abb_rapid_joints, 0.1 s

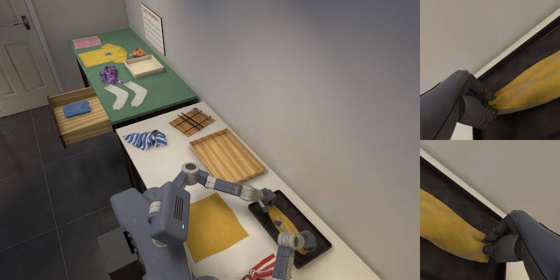R joints 28 59 -66 81 24 -70 42, 651 -130 851, 17 0 -99, 99 0 17, 0, tips 13 40 125, 22 51 126, 3 50 126, -12 47 121, -28 49 109. L joints 31 78 -90 81 38 -60 61, 651 126 851, 17 0 -99, -99 0 -17, 0, tips 13 -36 124, 23 -48 125, 4 -47 125, -12 -47 122, -28 -85 109. Torso joints 486. Base. Camera -103 -543 2159, 38 65 -66, 86 -50 0
T_ROB_R: MoveAbsJ [28.0,59.3,-65.6,80.8,23.9,-69.6,42.4], vmax, fine, tool0;
T_ROB_R: g_MoveTo 0.0;
T_ROB_R: Set_thumb [13.1,39.8,125.3];
T_ROB_R: Set_index [21.8,50.9,125.8];
T_ROB_R: Set_middle [2.7,49.7,126.1];
T_ROB_R: Set_ring [-12.2,46.8,121.4];
T_ROB_R: Set_little [-28.0,48.6,109.2];
T_ROB_L: MoveAbsJ [31.4,77.9,-89.9,80.6,38.2,-60.2,60.9], vmax, fine, tool0;
T_ROB_L: g_MoveTo 0.0;
T_ROB_L: Set_thumb [13.1,-35.6,124.1];
T_ROB_L: Set_index [22.6,-48.0,124.9];
T_ROB_L: Set_middle [3.7,-47.1,125.5];
T_ROB_L: Set_ring [-12.1,-46.5,122.0];
T_ROB_L: Set_little [-27.7,-84.8,109.4];
Set_torso [485.6];
Set_base [0.0,0.0,0.0];

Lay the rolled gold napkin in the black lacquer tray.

T_ROB_R: MoveAbsJ [27.1,59.9,-65.1,79.0,25.4,-70.1,41.6], vmax, fine, tool0;
T_ROB_R: Set_thumb [17.1,60.3,117.5];
T_ROB_R: Set_index [19.7,37.8,120.2];
T_ROB_R: Set_middle [4.4,42.3,122.1];
T_ROB_R: Set_ring [-12.1,46.7,121.4];
T_ROB_R: Set_little [-27.7,49.4,109.2];
T_ROB_L: MoveAbsJ [30.6,78.0,-89.4,78.7,40.6,-60.3,59.2], vmax, fine, tool0;
T_ROB_L: Set_thumb [16.4,-51.4,119.0];
T_ROB_L: Set_index [20.2,-37.4,120.6];
T_ROB_L: Set_middle [4.4,-41.3,122.5];
T_ROB_L: Set_ring [-12.1,-47.2,122.0];
T_ROB_L: Set_little [-27.5,-84.3,109.5];
Set_base [-0.1,0.2,0.0];
